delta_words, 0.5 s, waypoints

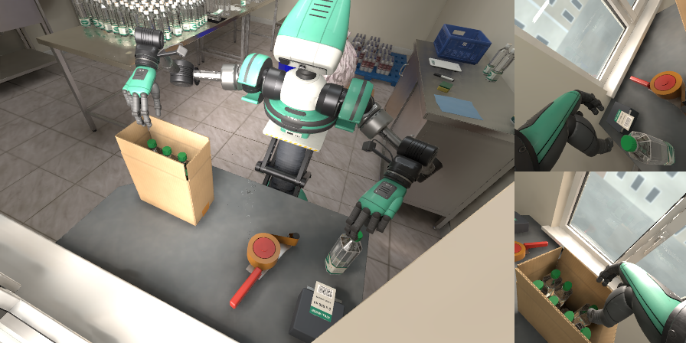R -279 433 622, 6 99 -16, -17 -15 -97, 54, tips 15 13 124, 24 82 125, 6 82 125, -10 41 66, -22 39 60. L 299 509 321, -1 97 -26, 80 16 58, 55, tips 15 -12 124, 24 -81 125, 6 -82 125, -10 -41 66, -22 -39 59. Base. Camera 792, 6 72 70, 100 -8 0

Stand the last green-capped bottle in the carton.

R right 0 open 1t499500500i500500500m500500500r500500500l501500499 L down 24 away 1 tipnear 1 cw 6 tipright 5 open 1t500500500i500500500m500500500l501500500 B500500500
